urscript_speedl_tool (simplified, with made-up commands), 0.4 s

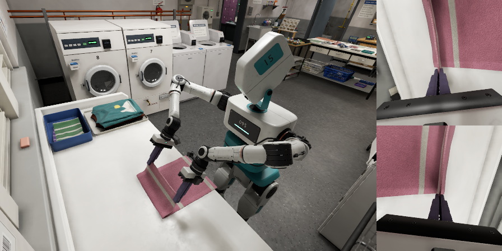R -163 795 773, -47 82 -32, -68 -57 -47, 3. L -5 795 550, -46 82 -33, 68 57 46, 3. Base. Camera 1731, 3 57 82, 100 -6 0

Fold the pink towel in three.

right: speedl(in_tool([0.000, -0.091, 0.017, -0.18, 0.00, 0.00]), a=5)
right: rq_move(255)
left: speedl(in_tool([-0.001, 0.092, 0.018, 0.18, 0.00, 0.00]), a=5)
left: rq_move(255)
set_base([0.000, 0.000, 0.000])
